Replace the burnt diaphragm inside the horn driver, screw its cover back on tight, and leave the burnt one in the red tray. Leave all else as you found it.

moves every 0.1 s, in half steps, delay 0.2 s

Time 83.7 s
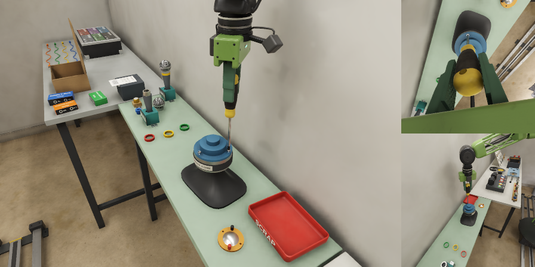C534 R516567377500600501479501402032e457474282

R501508498498486499500
hold
hold
R500498500
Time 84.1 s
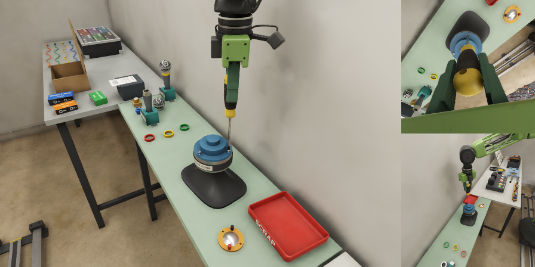C534 R516567377500600501497501400032e457474282

R500488500498506499500
R498486499498534499500
R498492499500562500500
R500500500500574500500
R500500500500578500500
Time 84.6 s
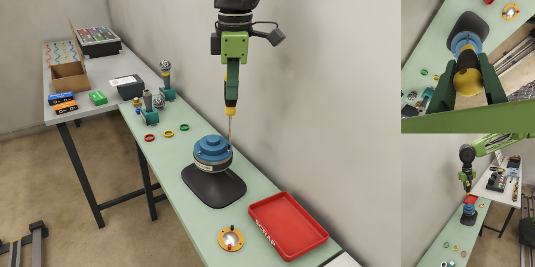C534 R516566377500600500479500402032e457474282

R499500502500580500500
R499500502500578500500
R500500500500578500500
R500498500500578500500
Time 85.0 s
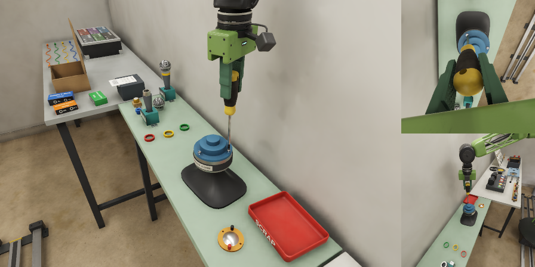C534 R516566377500600500427500431032e457474282

R502500501500578500500
R502500501500578500500
R502500501500578500500
R500500500500580500500
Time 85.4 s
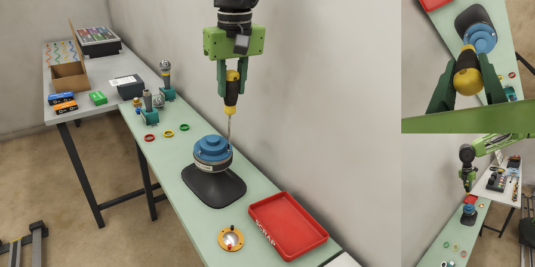C534 R516566377500600500401500484032e457474282

R499500502500580500500
R499500502500578500500
R502500501500578500500
R503500499500578500500
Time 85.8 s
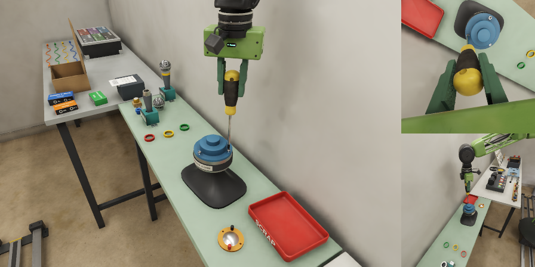C534 R516566378500600500410500544032e457475283

R500498500500578500500
R500500500501578498500
R500500500501578498500
R500498500500578500500
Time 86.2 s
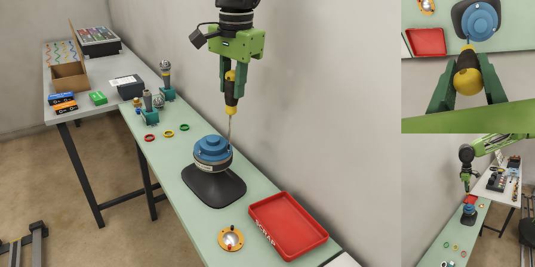C534 R516566378500600500450500587032e457475282

R500498500500578500500
R503500499500580500500
R501500498500580500500
R501500498500578500500
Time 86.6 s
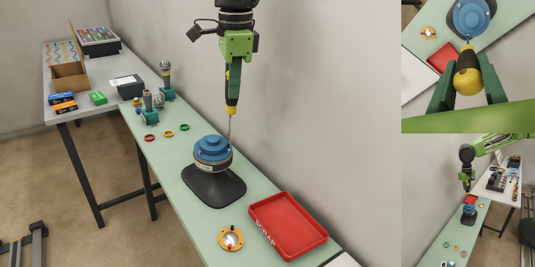C534 R517566378500600500508500600032e457475282

R500500500500578500500
R500500500500578500500
R500500500500578500500
R501498498500578500500
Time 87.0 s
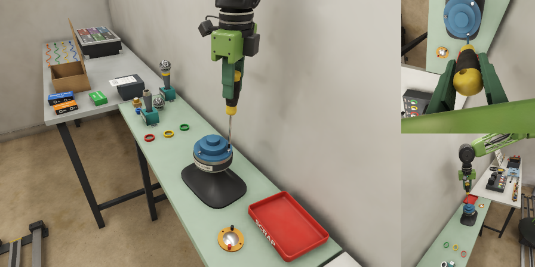C534 R517566377500600500564500577032e457475282

R501500498500578500500
R500500500500578500500
R498500499500576500500
R498508499500552500500
